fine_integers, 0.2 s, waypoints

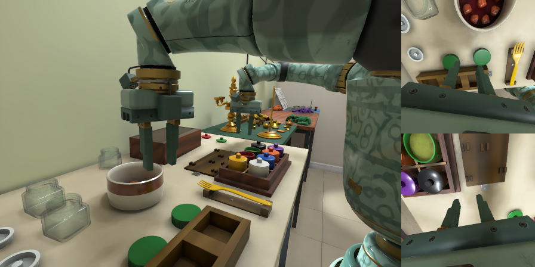R 445 -239 97, 0 1 -100, 96 -26 0, 34. L 602 245 136, 0 0 -100, -66 -75 0, 34. Base. Camera 473 568 265, 17 -96 -22, -98 -18 3
44471,-23901,9700,-24911,-19035,-28,3428,60176,24477,13629,29420,-11017,3,3427,0,0,0

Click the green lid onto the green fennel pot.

47270,-28652,8745,-24571,-19464,-19,3428,60158,24481,13636,29422,-11017,-7,3426,9,-23,4
